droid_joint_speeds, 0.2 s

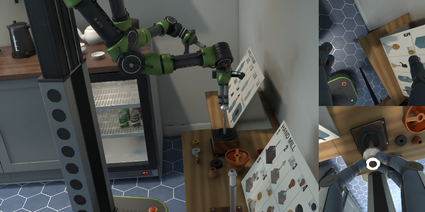R joints -21 21 70 36 -78 108, 564 25 231, -1 -3 -100, -1 -100 3, 15, tips 0 -17 145, 12 15 146, -12 15 147. L joints 64 -1 91 59 -73 79, 393 571 228, 38 18 -91, 88 -37 30, 126, tips 0 75 145, 12 -74 147, -12 -74 147. Torso joints 843. Base. Camera 669 -1432 974, -23 86 -45, 97 20 -10

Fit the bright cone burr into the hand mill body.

[0.00, 0.01, -0.13, 0.02, 0.10, -0.07, 1.00, 0.000, 0.000, 0.000, 0.000, 0.000, 0.000, 0.000, 0.000, 0.000, 0.00, 0.00, 0.00, 0.00, 0.00, 0.00, 0.00, 0.000, 0.000, 0.000, 0.000, 0.000, 0.000, 0.000, 0.000, 0.000, 0.000, 0.000, 0.000, 0.00]
